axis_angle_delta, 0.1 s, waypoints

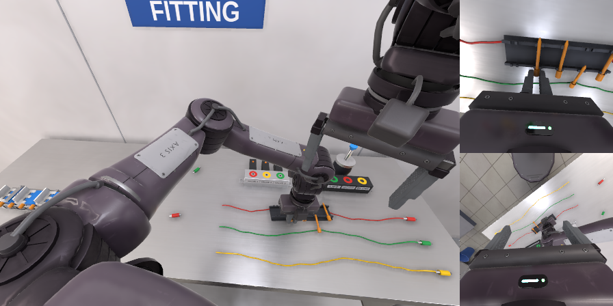R 374 8 444, 0 0 -100, 0 100 0, 110. L 523 63 31, 0 0 -100, 57 -82 0, 10. Base. Camera 125 47 670, 60 41 -69, 57 -82 0

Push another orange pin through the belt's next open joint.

right position: 0.0 -0.1 0.0; rotation: -0.94 -0.24 -0.26 0.4
left position: -0.1 0.2 1.2; rotation: 0.35 0.92 0.15 0.3; gripper: 0.0
base: 0.0 0.0 0.0
